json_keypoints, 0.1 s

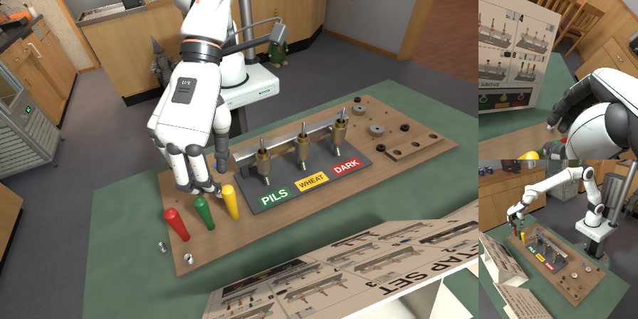R 722 -242 203, -1 1 -100, 70 -72 -1, 25, tips 21 43 177, 33 90 178, 8 90 178, -14 57 93, -30 56 84. Base. Camera 1019 -262 518, -69 16 -70, 36 92 -14
{"arm": {"points": [722.7, -242.5, 323.2, 706.0, -225.3, 203.4, 737.5, -257.9, 203.0], "thumb": [21.0, 43.0, 176.7], "index": [33.3, 89.8, 178.0], "middle": [8.5, 89.6, 178.2], "ring": [-13.7, 57.1, 93.5], "little": [-30.0, 55.8, 84.4]}, "base": [0.0, 0.0, 0.000]}

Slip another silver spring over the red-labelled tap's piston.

{"arm": {"points": [735.2, -286.2, 305.4, 719.6, -270.2, 185.3, 751.5, -302.5, 185.5], "thumb": [21.2, 43.3, 176.7], "index": [33.2, 89.7, 178.1], "ring": [-13.7, 56.8, 93.4], "little": [-29.7, 56.0, 84.2]}}
